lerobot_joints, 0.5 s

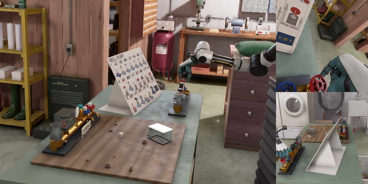R joints 13 43 86 16 -74 47, 469 -571 979, 0 0 -100, 67 -75 0, 24, tips 16 20 124, 16 72 126, 7 45 62, -10 43 56, -22 41 51. Torso joints 446. Base. Camera 741 1465 1482, 0 -96 -28, -100 -1 4
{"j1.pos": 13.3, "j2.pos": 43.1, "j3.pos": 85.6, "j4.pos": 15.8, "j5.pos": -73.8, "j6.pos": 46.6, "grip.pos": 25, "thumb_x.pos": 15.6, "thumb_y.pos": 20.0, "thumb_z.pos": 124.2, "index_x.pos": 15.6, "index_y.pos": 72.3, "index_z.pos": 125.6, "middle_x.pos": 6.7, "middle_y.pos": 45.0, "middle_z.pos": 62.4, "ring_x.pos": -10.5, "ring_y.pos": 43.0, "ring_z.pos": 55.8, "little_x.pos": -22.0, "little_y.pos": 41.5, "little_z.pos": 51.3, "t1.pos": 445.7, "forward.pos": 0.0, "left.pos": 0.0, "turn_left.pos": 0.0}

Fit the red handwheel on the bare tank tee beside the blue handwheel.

{"j1.pos": 13.3, "j2.pos": 42.3, "j3.pos": 84.6, "j4.pos": 15.1, "j5.pos": -72.8, "j6.pos": 46.4, "grip.pos": 9, "thumb_x.pos": 16.6, "thumb_y.pos": 37.9, "thumb_z.pos": 120.3, "index_x.pos": 17.5, "index_y.pos": 54.3, "index_z.pos": 121.5, "middle_x.pos": 6.7, "middle_y.pos": 45.0, "middle_z.pos": 62.3, "ring_x.pos": -10.7, "ring_y.pos": 43.4, "ring_z.pos": 55.6, "little_x.pos": -21.3, "little_y.pos": 40.7, "little_z.pos": 51.4, "t1.pos": 445.7, "forward.pos": -0.1, "left.pos": 0.0, "turn_left.pos": 0.0}
